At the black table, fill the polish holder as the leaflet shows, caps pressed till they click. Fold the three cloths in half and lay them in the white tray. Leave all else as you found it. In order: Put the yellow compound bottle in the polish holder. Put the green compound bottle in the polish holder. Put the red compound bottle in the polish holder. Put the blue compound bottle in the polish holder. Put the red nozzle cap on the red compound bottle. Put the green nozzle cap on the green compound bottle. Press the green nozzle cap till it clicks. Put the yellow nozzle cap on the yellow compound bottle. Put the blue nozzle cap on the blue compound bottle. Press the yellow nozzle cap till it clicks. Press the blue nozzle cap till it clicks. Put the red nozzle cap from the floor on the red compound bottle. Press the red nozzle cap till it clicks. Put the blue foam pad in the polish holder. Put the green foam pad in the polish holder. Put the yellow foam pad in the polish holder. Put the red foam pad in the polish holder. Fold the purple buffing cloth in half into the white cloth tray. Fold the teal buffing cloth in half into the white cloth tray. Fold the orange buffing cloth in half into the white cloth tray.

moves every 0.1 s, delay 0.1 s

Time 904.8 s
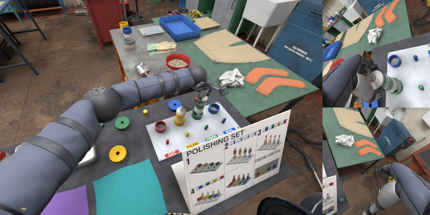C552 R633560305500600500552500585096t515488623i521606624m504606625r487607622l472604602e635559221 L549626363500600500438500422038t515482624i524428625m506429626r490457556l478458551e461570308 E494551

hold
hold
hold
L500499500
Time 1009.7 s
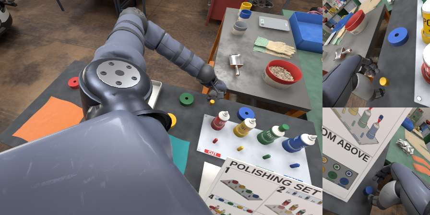C558 R644649209490599503535500594036t515521624i523572625m506573625r490540566l478539559e580593137 L568649358500600500406500465038t515480625i523427625m506427625r490460566l479461560e477561367 E565558

R498514500 L501514501500499499500
R499513500 L500513500
R499510501 L500510500
R499507500 L500507500
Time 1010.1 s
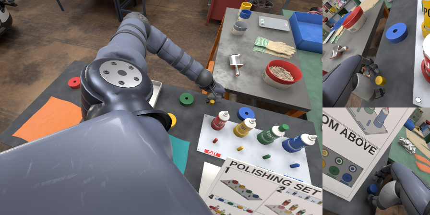C558 R644655209490599504535500594036t515521624i523572625m506573625r490540566l478539559e579595139 L568655358500600500407500464038t515480625i523427625m506427625r490460566l479461560e478564367 E565558

L500504500
R500501500
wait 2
Rt500504500i500497500m500497500 L500500499t500495500i500504500m500504500
Rt500511500i500489500m500489500 L500500498t500488500i500512500m500512500
